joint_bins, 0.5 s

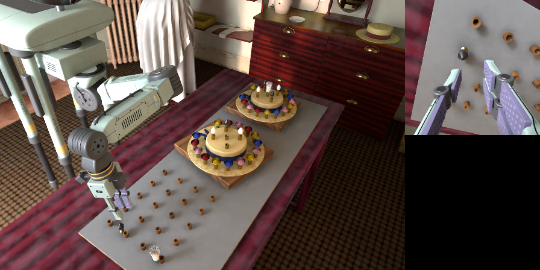R joints -15 111 85 100 -102 -94 -109, 656 -286 925, 16 7 -99, -39 92 1, 31. Torso joints 600. Base. Camera 1152 -604 1639, -44 64 -63, 82 57 1

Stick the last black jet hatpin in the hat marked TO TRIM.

136 125 133 124 132 130 125 65 130 128 128 128
